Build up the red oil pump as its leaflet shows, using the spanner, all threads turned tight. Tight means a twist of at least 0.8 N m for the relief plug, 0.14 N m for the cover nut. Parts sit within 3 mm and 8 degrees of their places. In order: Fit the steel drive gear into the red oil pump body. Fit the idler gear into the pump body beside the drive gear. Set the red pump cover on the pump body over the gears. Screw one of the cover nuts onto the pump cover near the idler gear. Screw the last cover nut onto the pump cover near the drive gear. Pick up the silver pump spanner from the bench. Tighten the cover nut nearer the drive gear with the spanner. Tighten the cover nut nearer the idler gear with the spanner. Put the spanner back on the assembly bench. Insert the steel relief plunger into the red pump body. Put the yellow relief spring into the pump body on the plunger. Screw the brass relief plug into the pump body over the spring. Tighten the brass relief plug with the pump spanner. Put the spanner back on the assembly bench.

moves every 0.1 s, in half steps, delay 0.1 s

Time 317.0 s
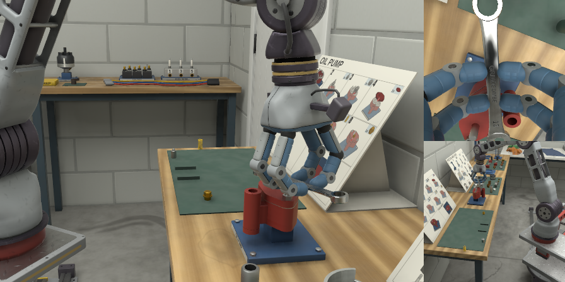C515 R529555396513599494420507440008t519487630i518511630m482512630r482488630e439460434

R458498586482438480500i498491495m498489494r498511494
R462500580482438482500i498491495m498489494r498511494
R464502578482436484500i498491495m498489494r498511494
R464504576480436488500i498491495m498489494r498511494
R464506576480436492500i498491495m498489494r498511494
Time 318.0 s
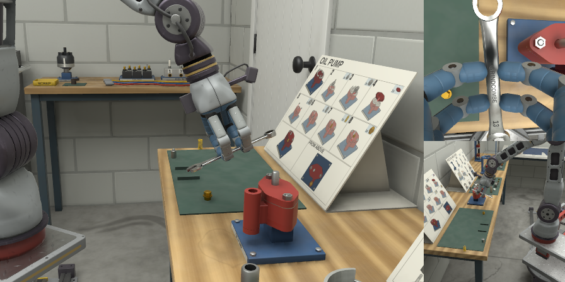C515 R511557439539592496530483406008t519487630i518511630m482512630r482488630e405451449

R468514574482434506500i498491495m498489494r498511494
R468514576484436510500i498491495m498489494r498511494
R468518576484436514500i498491495m498489494r498511494
R468520578486436518500i498491495m498489494r498511494
R468522580488436520500i498491495m499489494r499511494
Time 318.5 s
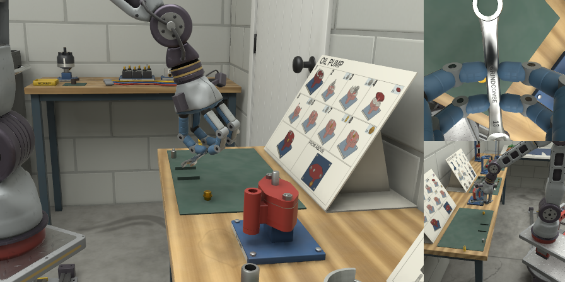C515 R502562460529596502579477444008t519487630i518511630m482512630r482488630e404451450

R466526582488436524500i498491495m499489494r499511494
R464532584488438526500i498491495m499489494r499511494
R464542590490438526500i499491495m499489494r499511494
R466552588492444524500i499491495m499489494r499511494
R470560574494458518500i499491495m499489494r499511494
